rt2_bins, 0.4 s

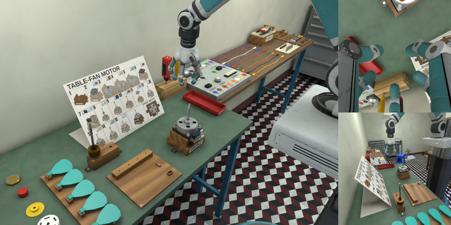R 615 19 252, 5 -7 -100, 100 5 4, 66, tips 0 -41 147, 39 -13 147, 24 33 147, -24 33 147, -39 -13 147. Base. Camera 4 819 761, 54 -62 -57, -74 -68 4

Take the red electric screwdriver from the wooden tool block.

0 178 82 117 140 136 91 149 128 128 128 128 128 128 128 128 128 128 128 128 128 128 128 128 128 128
